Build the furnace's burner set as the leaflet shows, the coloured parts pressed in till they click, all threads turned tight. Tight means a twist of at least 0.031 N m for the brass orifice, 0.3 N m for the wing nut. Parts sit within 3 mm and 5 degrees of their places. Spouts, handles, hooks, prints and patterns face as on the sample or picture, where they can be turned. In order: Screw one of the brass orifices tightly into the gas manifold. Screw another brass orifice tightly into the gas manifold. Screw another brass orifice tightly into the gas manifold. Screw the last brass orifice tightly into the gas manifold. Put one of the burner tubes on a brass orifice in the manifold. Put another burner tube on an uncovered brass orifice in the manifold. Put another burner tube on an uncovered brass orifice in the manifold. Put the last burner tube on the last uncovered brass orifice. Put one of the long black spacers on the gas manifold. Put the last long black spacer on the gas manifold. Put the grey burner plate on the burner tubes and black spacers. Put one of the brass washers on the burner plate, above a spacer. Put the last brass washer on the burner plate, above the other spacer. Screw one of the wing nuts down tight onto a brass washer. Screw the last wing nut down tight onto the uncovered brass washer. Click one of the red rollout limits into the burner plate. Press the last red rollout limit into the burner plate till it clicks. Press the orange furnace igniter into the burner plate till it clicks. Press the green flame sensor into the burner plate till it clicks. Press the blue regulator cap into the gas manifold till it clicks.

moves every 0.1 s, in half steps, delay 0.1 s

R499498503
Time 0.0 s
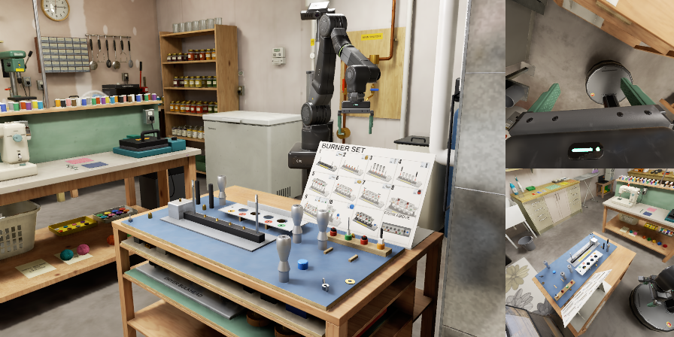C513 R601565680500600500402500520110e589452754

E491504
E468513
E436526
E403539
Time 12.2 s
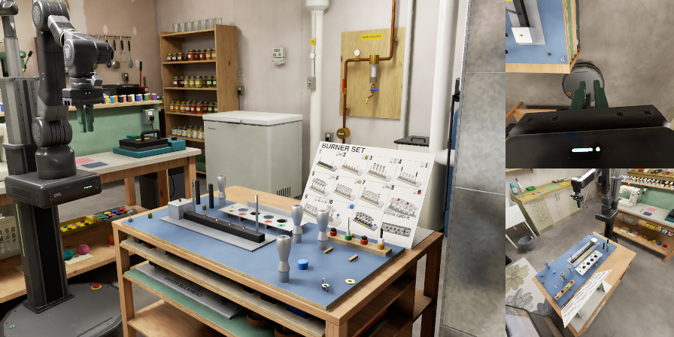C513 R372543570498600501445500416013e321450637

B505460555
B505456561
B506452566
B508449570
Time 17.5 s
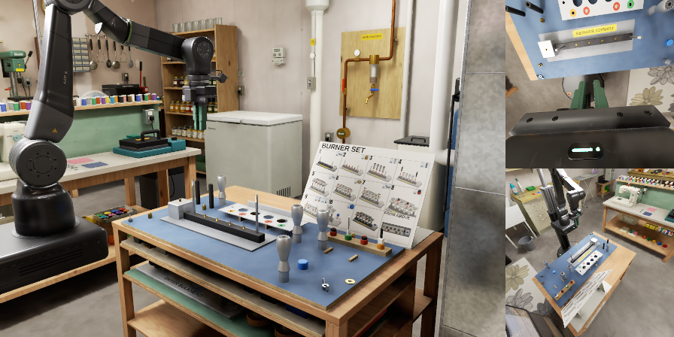C513 R460543569499600499573500431013e386450530

B506438502
B507435502
B508434502
B507436502
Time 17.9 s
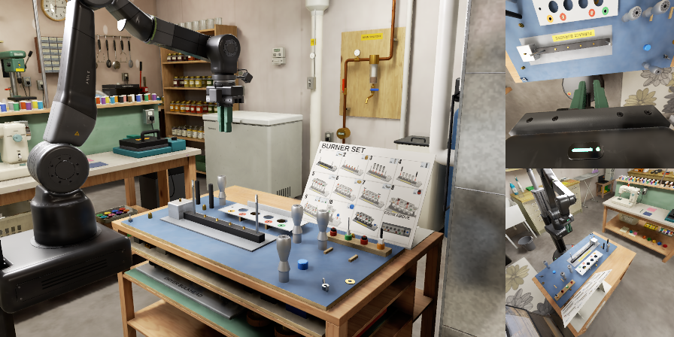C513 R482543553499600499573500432013e407450514

B506439503
B506444502
B506451502
B505459501
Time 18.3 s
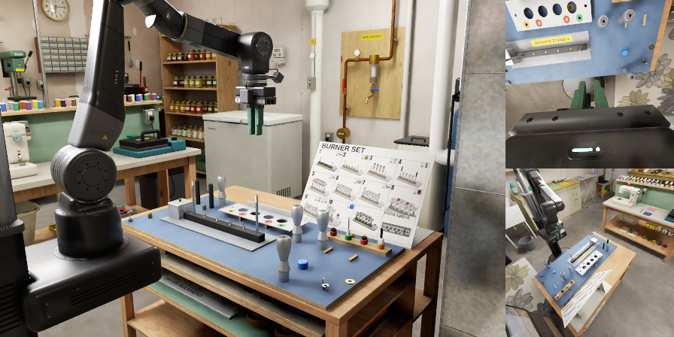C513 R503543538499600499574500432013e428450498

B503469501
B502479501
B501490501
hold
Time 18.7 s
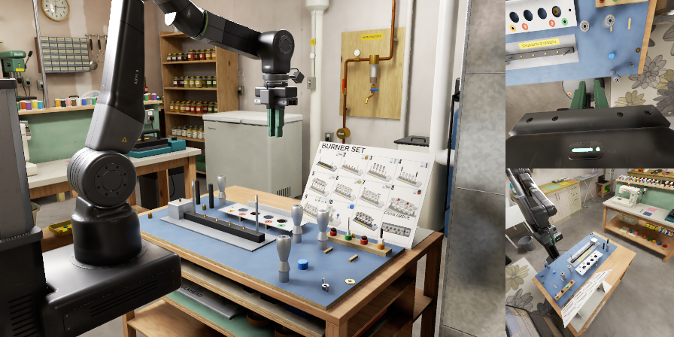C513 R515543530498600499574500433013e440450489

hold
hold
hold
hold
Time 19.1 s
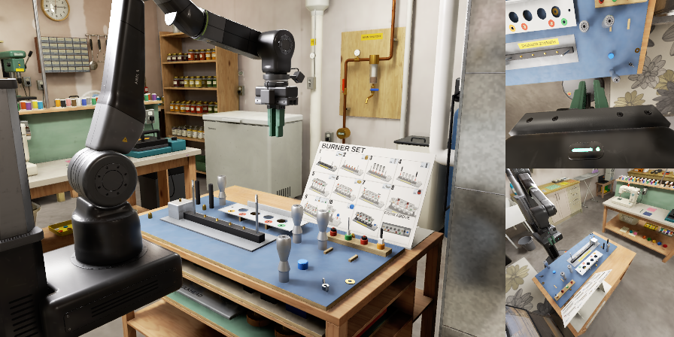C513 R515543530499600499574500433013e440450489

hold
hold
E511498
E535494
E567489
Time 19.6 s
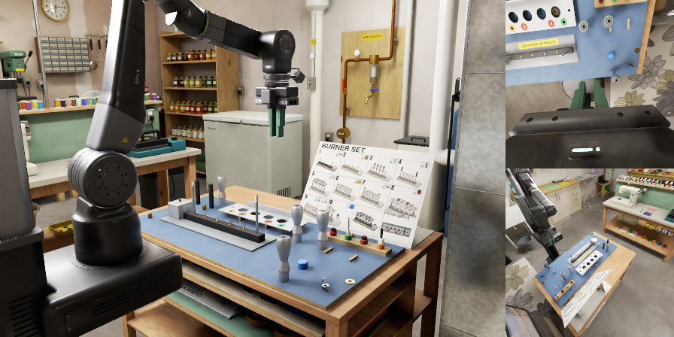C513 R515543530499600499574500433013e440450489

E600483
E624479
E637477
E637478
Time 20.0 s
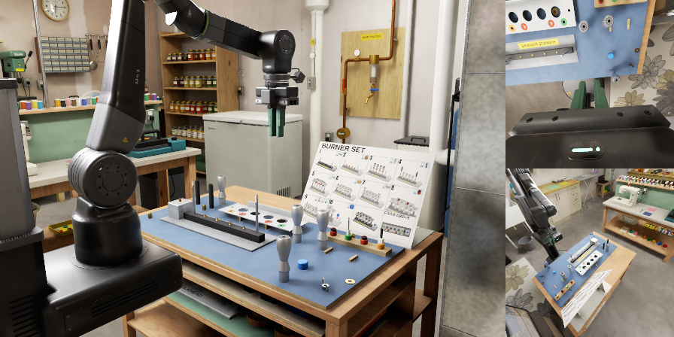C513 R515543530499600499574500433013e440450489

E623480
E596484
E561490
hold
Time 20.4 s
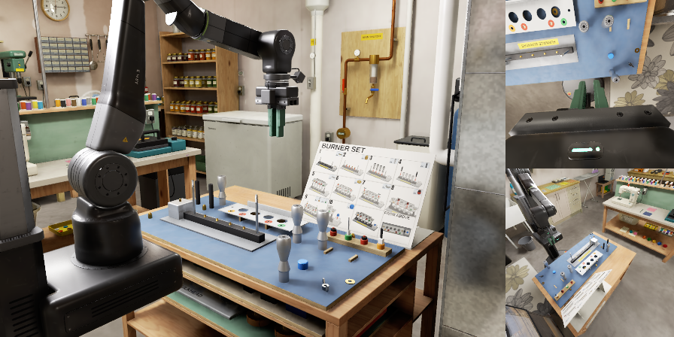C513 R515543530499600499574500433013e440450489

hold
hold
hold
hold
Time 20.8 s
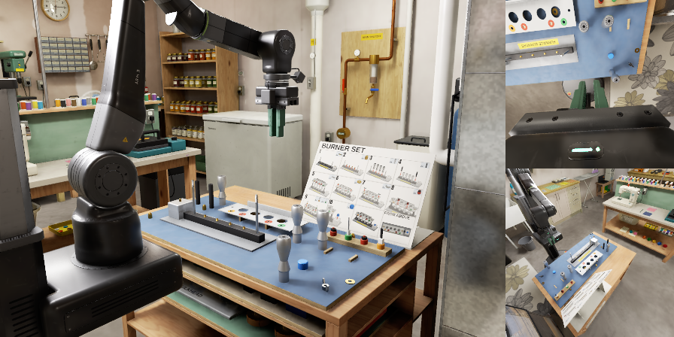C513 R515543530499600499574500433013e440450489

hold
R512512505500500500515
R529526512
R548544520
R562558527501498498500
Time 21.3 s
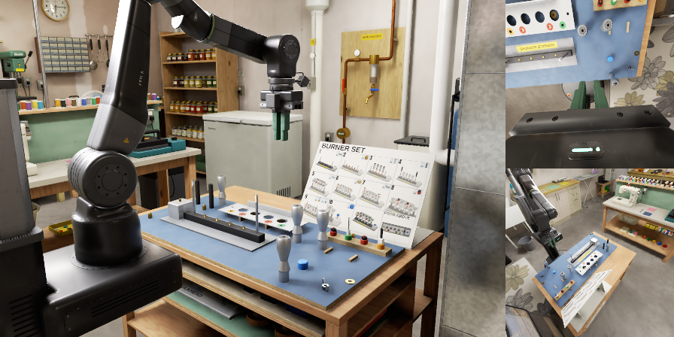C513 R519547531498600499574500433013e444451491

R570566529
R570570529
R569572530
R569572530501498498500
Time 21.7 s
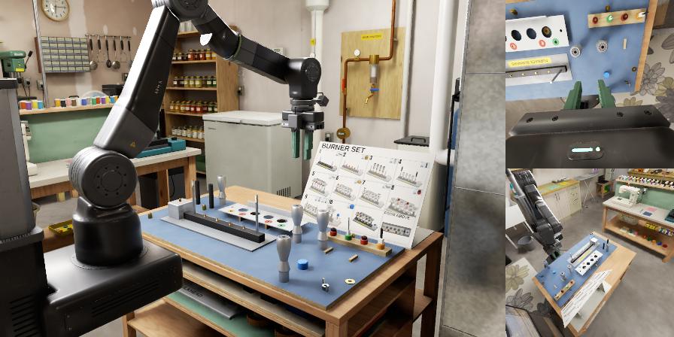C513 R537564539499600499574500433028e463462504

R567572529
R566572528
R566574528
R566576528
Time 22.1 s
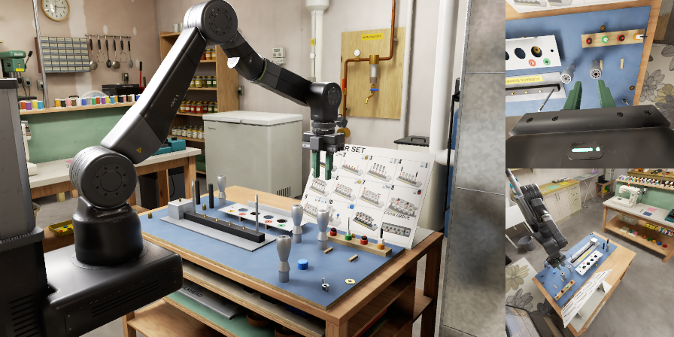C513 R550579545499600499575500434028e475472511

R564578526501498498500
R562578527
R557580525
R553582524
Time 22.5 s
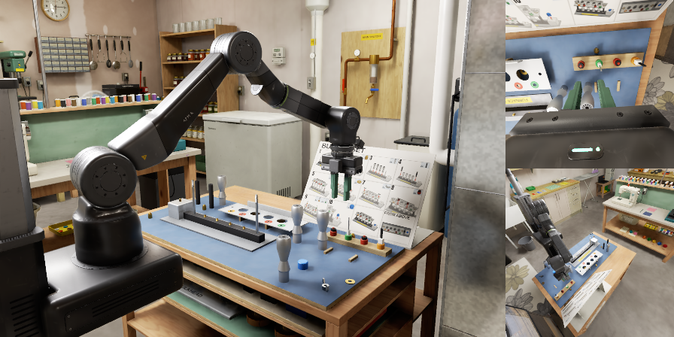C513 R566599551499600499576501435028e492494521

R546582521
R537578516503500497500
R520560507
R506540502
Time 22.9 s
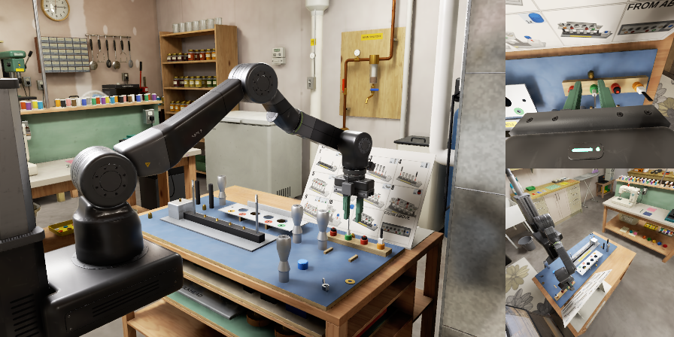C513 R574614555499600500576501435028e499507524

R499518502
hold
hold
hold
hold
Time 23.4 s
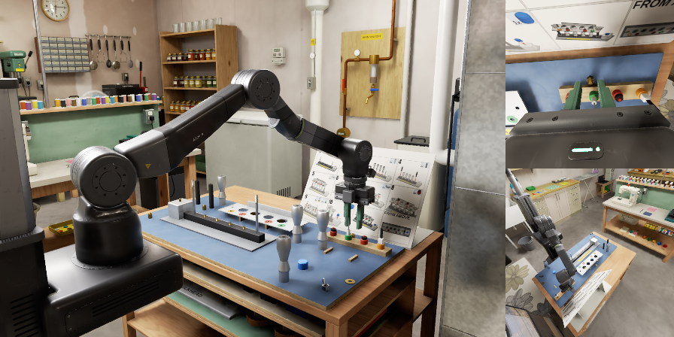C513 R574618555500600501576500435028e500511525

hold
R498510496
R498522496498500499500
R498530496
R497528500
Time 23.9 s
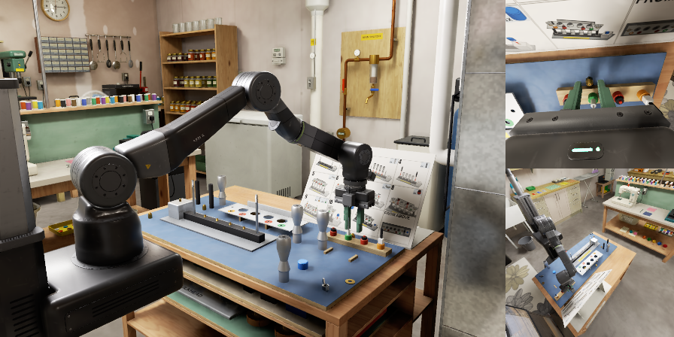C513 R574622554500600500576500435028e501514526

R497526497
R498520499
R498512499
hold
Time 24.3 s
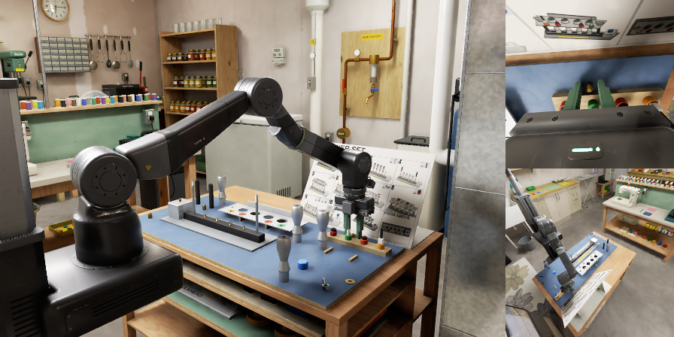C513 R574627554500600500576500435028e502516526

R497498500
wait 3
R498498499500500500482
hold
hold
R497498500
hold
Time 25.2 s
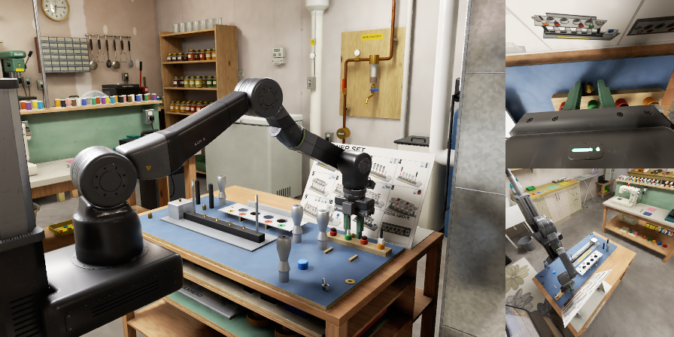C513 R574627554500600500576500435022e502517526

hold
R497488500
R497468500500500500496
R493442499
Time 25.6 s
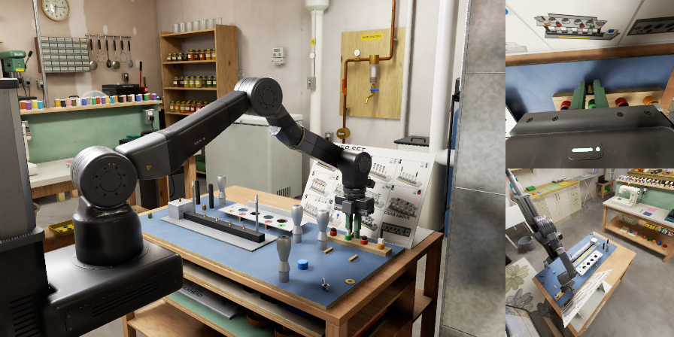C513 R574626554500600500576500435014e502516526

R485418503
R466408505
R448410508
R430420511
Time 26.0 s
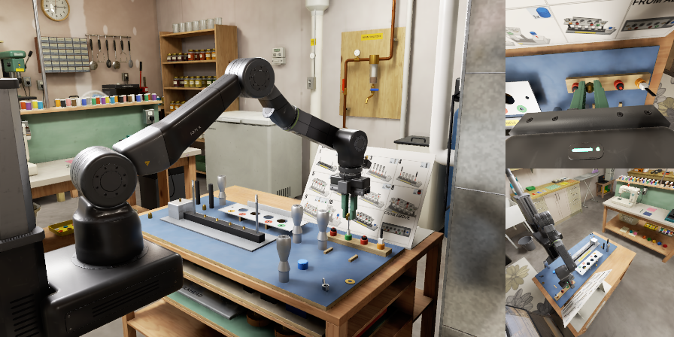C513 R568606555501600500576500435014e494499524

R415436513
R405452516
R399466516
R396478516
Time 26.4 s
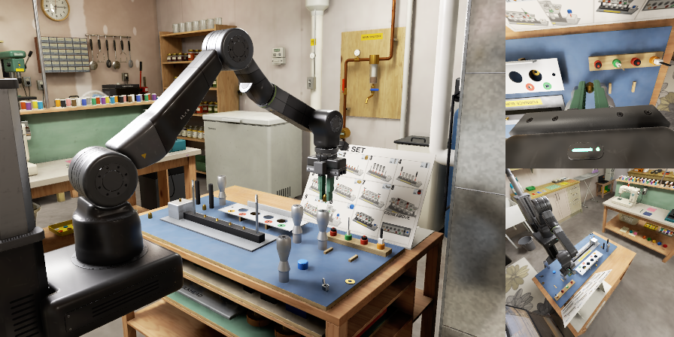C513 R551596558501600500576499435014e484487523

R393490516
R392498518
R393504517
R395510515
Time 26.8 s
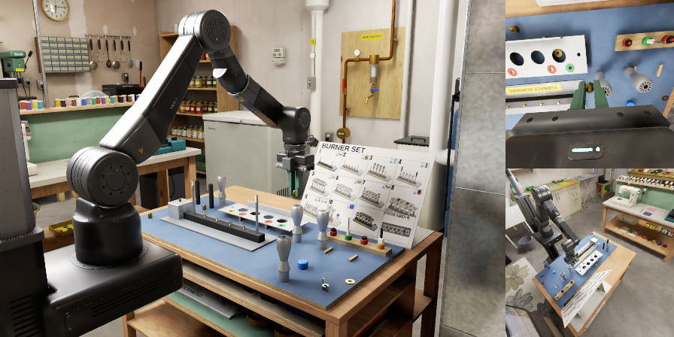C513 R525595563501600500576499435014e467474524

R395516515
R395522515
R396526516
R399532516
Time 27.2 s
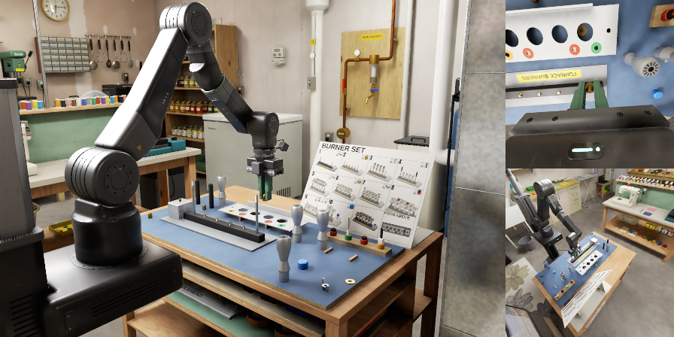C513 R505599566501600500576499435014e458471526

R402538516
R410546512
R426550510
R449548507
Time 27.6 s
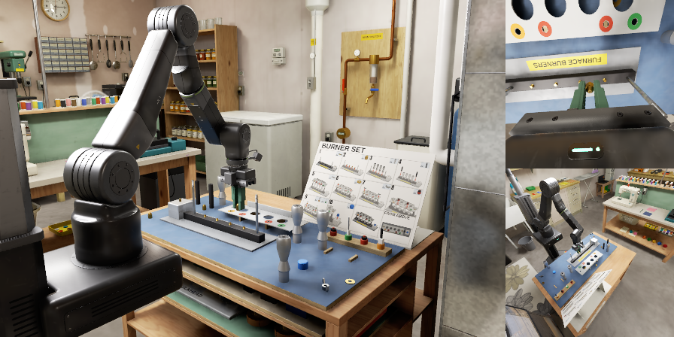C513 R484608569501600499576499435014e449471532

R475540502
R493526499
R500510497
hold
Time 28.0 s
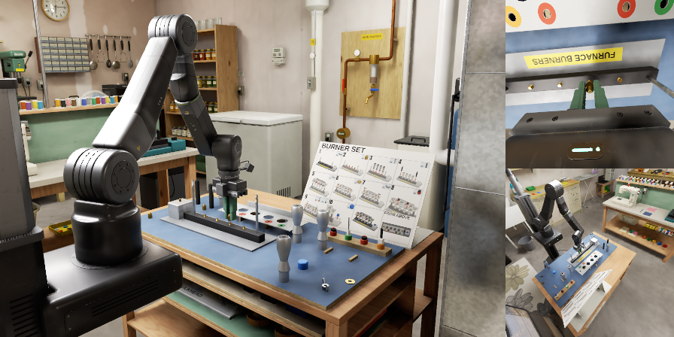C513 R479616570500600500576500435014e448476539

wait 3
R501498498
hold
hold
R500498497
hold
hold
R498506499
R498512499
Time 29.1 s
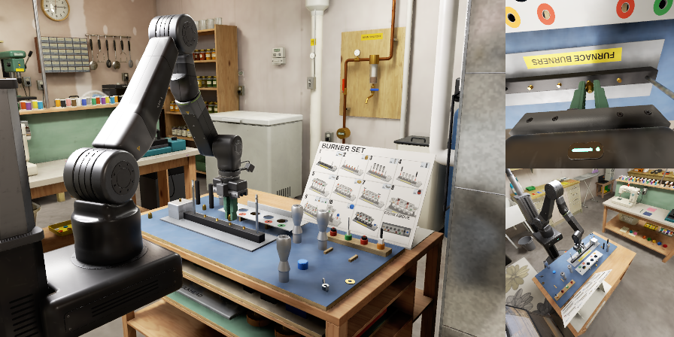C513 R480616570500600500576500435014e448476538

R498512499
R498510499500506500500
R500506497500544500500
R500504497500586500500
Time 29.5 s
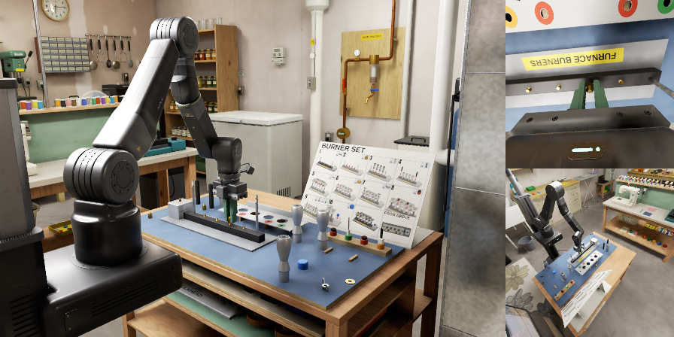C513 R479618570500600500572500430014e448478540

R501500496500604500500
R501500496500606500500
R500500497500608500500
R500500497500602500500
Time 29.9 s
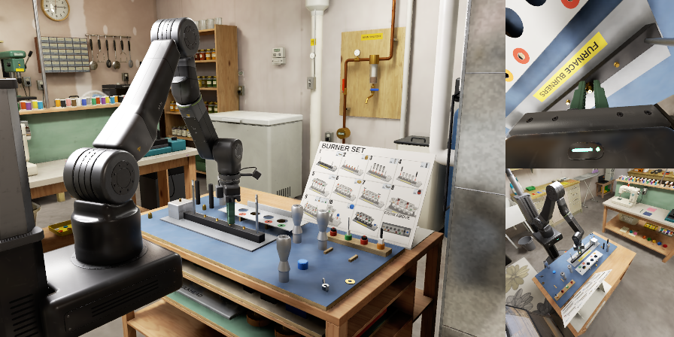C513 R479619570500600500503500400014e449478540

R500500497501562498500
R500500497500522500500
hold
hold
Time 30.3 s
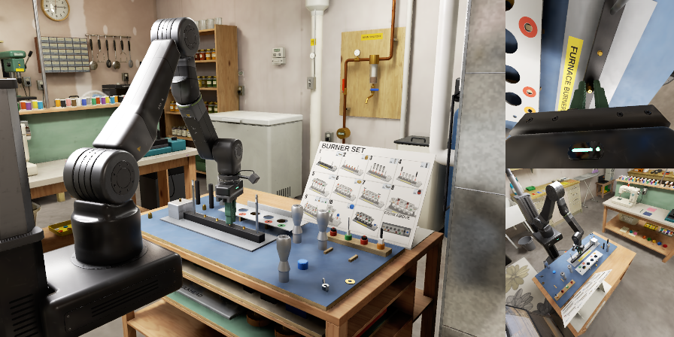C513 R479619570499600500464500407014e449478540

R498500499498498499510
R498500499501498498506
hold
R501500498500500500500
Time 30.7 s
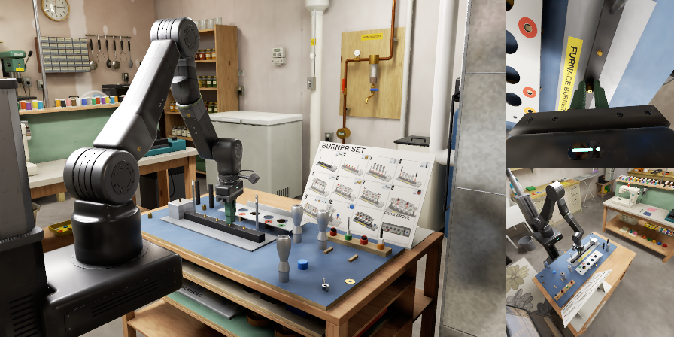C513 R479619570500600500465500406014e449478540

hold
hold
R497496497
R490486502
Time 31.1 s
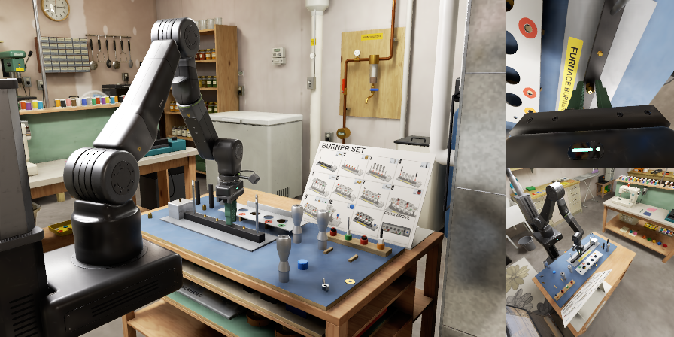C513 R480619570500600500465500406020e449478540

R486476504
R487482497
R495494488
R512500486
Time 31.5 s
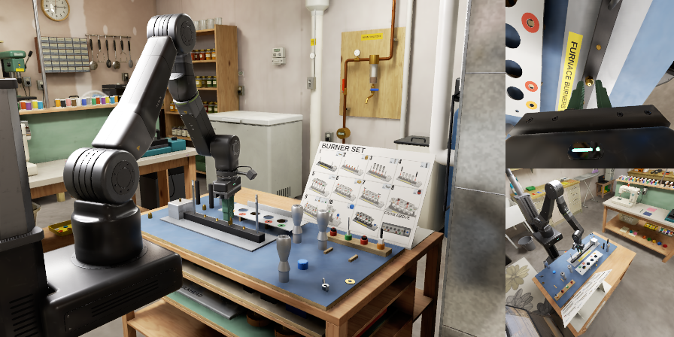C513 R477615570500600500465500406020e447475538

R525500487
R525500492
R516500503
R500500513
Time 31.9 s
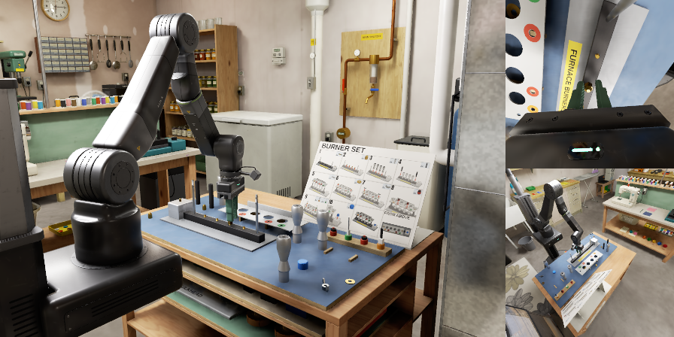C513 R481615568500600500465500406020e449475537

R484500515
R474500512
R471500509
R479498500
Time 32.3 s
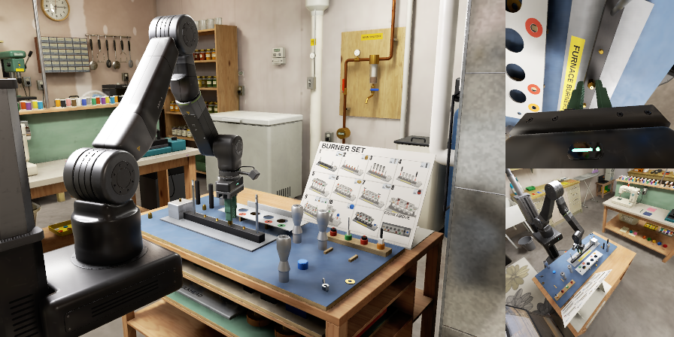C513 R479616571500600500465499406020e447476539

R491498489
R507498482
R521500481
R527500487
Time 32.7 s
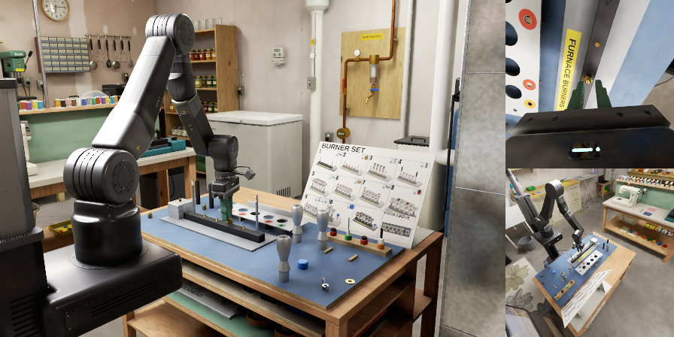C513 R478616569500600500465500406020e447475538

R525500492
R514500502
R501498511
R484498515
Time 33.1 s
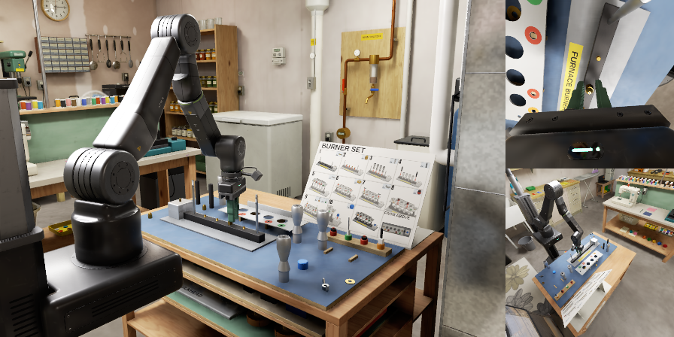C513 R482616569500600500465500406020e449476538

R473500513
R472500508
R477500499
R491500489
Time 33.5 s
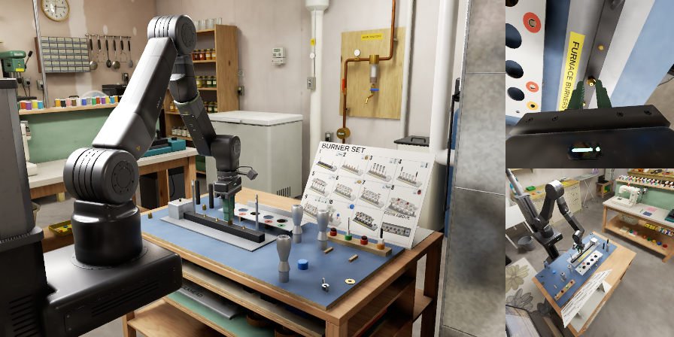C513 R477616571500600500465500406020e447476539

R507498482
R521498481
R527498487
R525498492
